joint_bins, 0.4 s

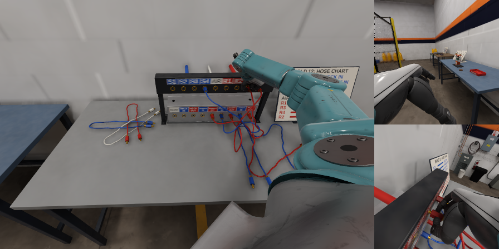R joints 62 73 -56 61 42 -85 126, 421 -750 1048, 36 -20 -91, -63 -77 -8, 3, tips 13 35 106, 18 60 109, 6 45 63. L joints -36 42 38 134 19 -48 86, 392 476 1065, 68 -21 -70, -52 -82 -25, 72, tips 15 12 123, 16 -106 124, 6 -44 74. Torso joints 387. Base. Head -42 42. Camera 103 -55 1450, 55 -50 -67, -67 -74 0

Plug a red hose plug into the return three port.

129 125 129 125 126 120 138 0 128 128 128 128 128 128 128 128 128 128 128 128 128 128 128 128 191 128 128 128 128 128 128 128 128 128 128 128 128 128 128 128
